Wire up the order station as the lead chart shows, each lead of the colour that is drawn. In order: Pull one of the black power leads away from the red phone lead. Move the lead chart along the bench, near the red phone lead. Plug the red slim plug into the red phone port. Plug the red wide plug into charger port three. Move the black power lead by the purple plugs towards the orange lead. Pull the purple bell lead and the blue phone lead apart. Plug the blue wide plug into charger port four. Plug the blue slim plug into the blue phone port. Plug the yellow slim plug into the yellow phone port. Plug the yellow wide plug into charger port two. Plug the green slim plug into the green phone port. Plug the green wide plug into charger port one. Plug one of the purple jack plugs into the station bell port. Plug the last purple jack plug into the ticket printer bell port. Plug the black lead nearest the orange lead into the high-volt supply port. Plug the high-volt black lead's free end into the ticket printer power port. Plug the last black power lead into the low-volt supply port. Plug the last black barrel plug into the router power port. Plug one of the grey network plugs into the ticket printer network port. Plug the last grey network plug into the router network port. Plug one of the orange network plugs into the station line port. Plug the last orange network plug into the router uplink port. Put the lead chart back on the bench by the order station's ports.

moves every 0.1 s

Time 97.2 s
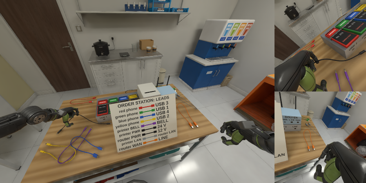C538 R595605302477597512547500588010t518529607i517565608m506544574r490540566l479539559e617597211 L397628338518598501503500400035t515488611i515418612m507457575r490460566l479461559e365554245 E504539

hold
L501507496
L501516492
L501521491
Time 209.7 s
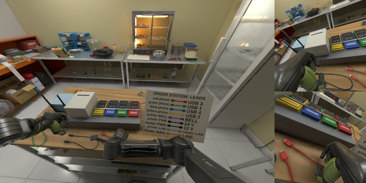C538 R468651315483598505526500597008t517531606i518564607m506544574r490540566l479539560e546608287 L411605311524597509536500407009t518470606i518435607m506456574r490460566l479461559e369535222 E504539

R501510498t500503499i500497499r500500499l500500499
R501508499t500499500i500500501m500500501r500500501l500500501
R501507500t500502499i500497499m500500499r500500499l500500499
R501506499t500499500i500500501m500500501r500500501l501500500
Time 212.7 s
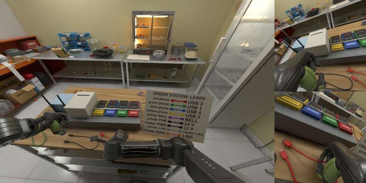C538 R468651314483598505526500597000t518538606i519551607m507544563r490541557l479541551e546608287 L411605311524597509536500407009t518470606i518435607m506456574r490460566l479461559e369535222 E504539

Rr500501499l500501499
Rr500502499
hold
hold
R501488499 L501493499t500503500i500497500
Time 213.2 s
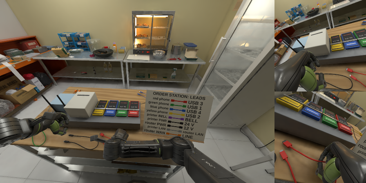C538 R468651315483598505526500597000t518538606i519551607m507545563r490543556l478542551e546608288 L411605311524597509536500407009t518470606i518435607m506456574r490460566l479461559e369535222 E504539

R501477499 L502486499
R501471499 L502481499
R501468499e495483514 L502478500
R500466499e496473521 L502475501
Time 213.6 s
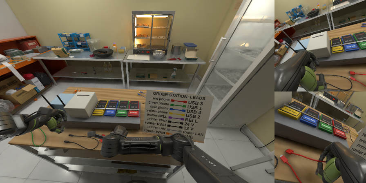C538 R468639315483598505526500597000t518538606i519551607m507545563r490543556l478542551e545604291 L411598311524597510536500407014t518473606i518432607m506456575r490460566l479461559e370533220 E504539

R500466499500499500500e497468523 L502474501
R501464499500498500500e498465523 L502474500
R502459500500497501500e500461523 L503475499
R503454500500495501500e503453523 L502478499
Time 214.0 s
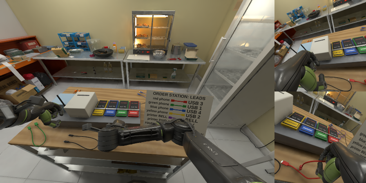C538 R468624315482598505524500597000t518538606i519551607m507545563r490543556l478542551e545589301 L412587312524597510536500407014t518473606i518432607m506456575r490460566l479461559e371531217 E504539

R504449501500493501500e506446522 L502481500
R506448502502491502500e512440519 L502485500
R509448503504489503500e522437515 L502488499
R514449505506488504500e529445508 L501492499
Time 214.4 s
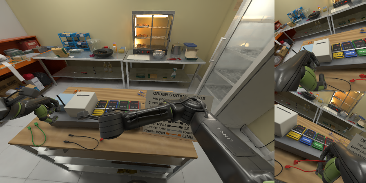C538 R470602316479598506511497599000t518538606i519551607m507545563r490543556l478542551e551564309 L412581312524597509536500407014t518473606i518432607m506456575r490460566l479461559e371531217 E504539

R517450506508488504500e532460503
R518451507509489504500e533473499 L502499499
R519451508509490504500e532478496 Le500501500
R519451509509491503500e530479494
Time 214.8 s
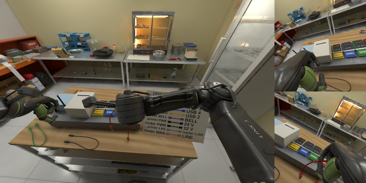C538 R477581320471595514495484599000t518538606i519551607m507545563r490543556l478542551e565550309 L412581312524597510536500407014t518473606i518432607m506456575r490460566l479461559e371531217 E504539

R519452509509492503500e528481492
R519451508510493503500t501509495e528481491
R520452508510494502500e526486491
R520452509509494502500e523491491
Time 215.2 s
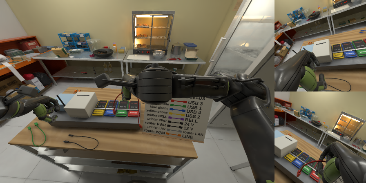C538 R485559325466591524485470594000t518538606i519551607m507545563r490543556l478542551e578542306 L412580312524597510536500407014t518473606i518432607m506456575r490460566l479461559e371531217 E504539

R520453509509494502500
R520452509509495501500
R521452510510495501500
R522454510510495502500
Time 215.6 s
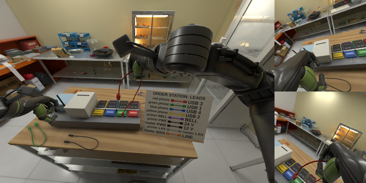C538 R493539330462587533478457588000t518538606i519551607m507545563r490543556l478542551e587537301 L412580312524597509536500407014t518473606i518432607m506456575r490460566l479461559e371531217 E504539

R523454510510495502500
R525455511511495501500e518492487
R526455512511496501500e518493487
R526457512511496501500e516495488
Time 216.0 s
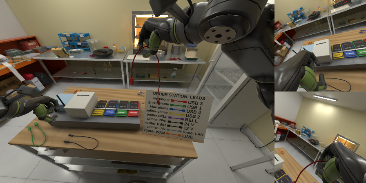C538 R503519335458580543473444578000t518538606i519551607m507545563r490543556l478542551e595534296 L412580312524597509536500407014t518473606i518432607m506456575r490460566l479461559e371531217 E504539

R525457512511496501500
R523461511511496501500
R521466509509497501500
R517474507507498501500
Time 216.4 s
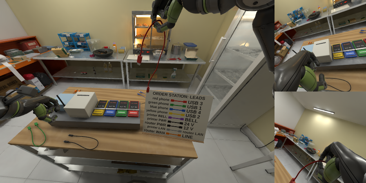C538 R512502341455573552469433567000t518538606i519551607m507545563r490543556l478542551e600533292 L411580312524597509536500407014t518473606i518432607m506456575r490460566l479461559e371531217 E504539

R512482504505498501500
R506491501
R502497499501500501500
hold
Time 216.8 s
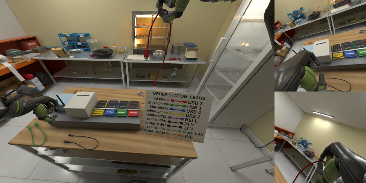C538 R515497343453570554469430564000t518538606i519551607m507545563r490543556l478542551e601533292 L411580312524597510536500407014t518473606i518432607m506456575r490460566l479461559e371531217 E504539

R501499498
hold
hold
L501498498
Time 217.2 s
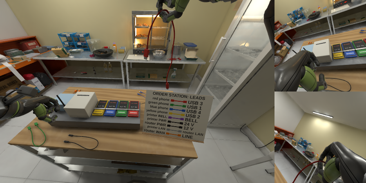C538 R515497343453570554469429564000t518538606i519551607m507545563r490543556l478542551e601533292 L411580312524597509536500407014t518473606i518432607m506456575r490460566l479461559e371531217 E504539

R502499498 L502498497
hold
hold
hold
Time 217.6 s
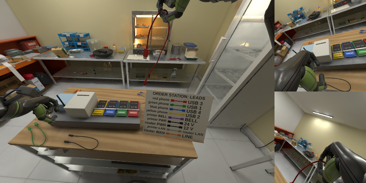C538 R515497343453570554469429564000t518538606i519551607m507545563r490543556l478542551e601533291 L412580312524597510536500407014t518473606i518432607m506456575r490460566l479461559e371531217 E504539

hold
hold
R501499498
B500499500
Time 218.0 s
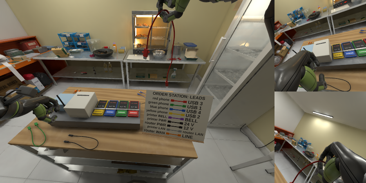C538 R515497343453570554469429564000t518538606i519551607m507545563r490543556l478542551e601533291 L412580312524597509536500407014t518473606i518432607m506456575r490460566l479461559e371531217 E504539

B499493500
B499483500
B498473501
B497463501
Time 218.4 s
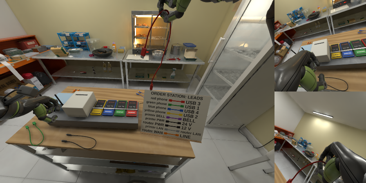C538 R516497342453570554469430564000t518538606i519551607m507545563r490543556l478542551e604533291 L413580312525596510536500407014t518473606i518432607m506456575r490460566l479461559e373531217 E504539

B496454501
B496447501
B496443501
B496439501
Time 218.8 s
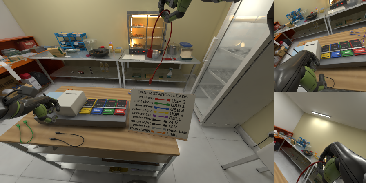C538 R516497343453570554469429564000t518538606i519551607m507545563r490543556l478542551e601533291 L412580312524597510536500407014t518473606i518432607m506456575r490460566l479461559e371531217 E504539

B495437501
B495437501
B495438501
B496441501
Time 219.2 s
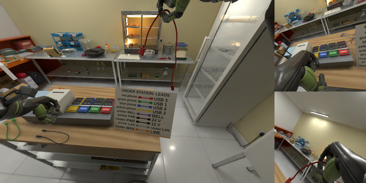C538 R515497343453570554469429564000t518538606i519551607m507545563r490543556l478542551e601533291 L412580312524597509536500407014t518473606i518432607m506456575r490460566l479461559e371531217 E504539

B496447501
L499499500 B496454501
B497462501
B498471500
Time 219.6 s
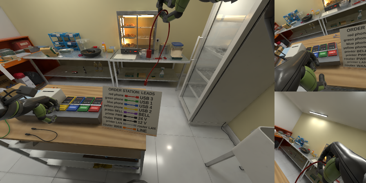C538 R515497343453569554469429564000t518538606i519551607m507545563r490543556l478542551e599533292 L411580312524597510536500407014t518473606i518432607m506456575r490460566l479461559e369531217 E504539

B499481500
B499491500
B500497503
B500496508
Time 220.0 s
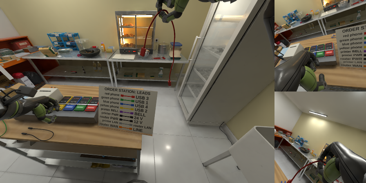C538 R514497343453570554469429564000t518538606i519551607m507545563r490543556l478542551e600533292 L411580312524597509536500407014t518473606i518432607m506456575r490460566l479461559e370531217 E504539

B500492515
B500488522
B501484529
B501479535
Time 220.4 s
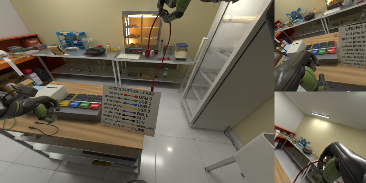C538 R515497343453570554469429564000t518538606i519551607m507545563r490543556l478542551e602533291 L412580312524597510536500407014t518473606i518432607m506456575r490460566l479461559e372531217 E504539

B501476541
B501474547
B501471553
B502467558
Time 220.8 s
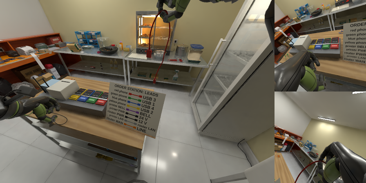C538 R515497343453570554469429564000t518538606i519551607m507545563r490543556l478542551e601533291 L412580312524597509536500407014t518473606i518432607m506456575r490460566l479461559e371531217 E504539

B502465563
B502463567
B502460571
B503458574
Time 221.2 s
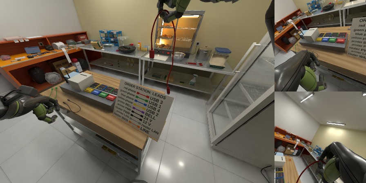C538 R515497343453570554469429564000t518538606i519551607m507545563r490543556l478542551e601533292 L412580312524597510536500407014t518473606i518432607m506456575r490460566l479461559e371531217 E504539

B503456578
B503455580
B504455581
B504454583
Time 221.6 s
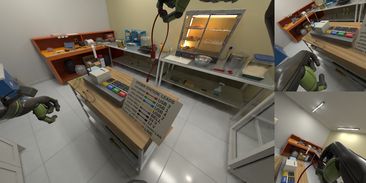C538 R515497343453570554469429564000t518538606i519551607m507545563r490543556l478542551e601533292 L412580312524597510536500407014t518473606i518432607m506456575r490460566l479461559e371531217 E504539

B504453585
B504453584
B503453583
B503453583
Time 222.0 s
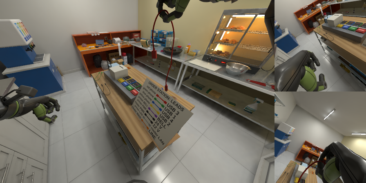C538 R515497343453570554469429564000t518538606i519551607m507545563r490543556l478542551e601533292 L412580312524597510536500407014t518473606i518432607m506456575r490460566l479461559e371531217 E504539

B503454582
B504456579
B503457576
B503459573
